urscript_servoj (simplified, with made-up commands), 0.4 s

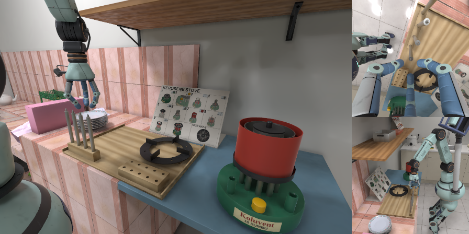R joints -35 13 121 -7 40 50, 321 224 250, 1 0 -100, 98 -18 1, 33, tips 0 -25 147, 21 13 147, -21 12 146. Torso joints 288. Base. Camera -50 -365 406, 83 45 -32, 48 -88 1
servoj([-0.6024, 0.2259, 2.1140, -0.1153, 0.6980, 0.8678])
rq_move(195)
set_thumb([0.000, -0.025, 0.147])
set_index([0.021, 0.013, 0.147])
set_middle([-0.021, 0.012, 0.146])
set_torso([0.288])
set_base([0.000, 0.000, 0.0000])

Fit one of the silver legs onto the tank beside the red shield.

servoj([-0.5927, 0.3370, 2.1381, -0.1372, 0.5641, 0.8859])
rq_move(255)
set_thumb([0.000, -0.011, 0.145])
set_index([0.007, 0.004, 0.144])
set_middle([-0.008, 0.004, 0.144])
set_base([0.000, 0.000, -0.0002])
